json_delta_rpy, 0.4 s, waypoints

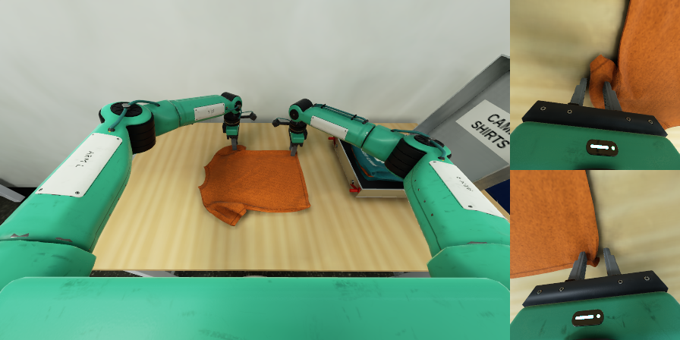R 719 -176 19, 0 -1 -100, 100 -1 0, 33. L 753 98 23, -7 0 -100, -100 1 7, 32. Base. Head 0 50. Camera 134 0 580, 64 0 -77, 0 -100 0

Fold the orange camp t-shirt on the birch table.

{"right": {"position": {"x": 0.1, "y": 0.3, "z": -4.8}}, "left": {"position": {"x": -0.3, "y": 0.0, "z": -4.7}}}
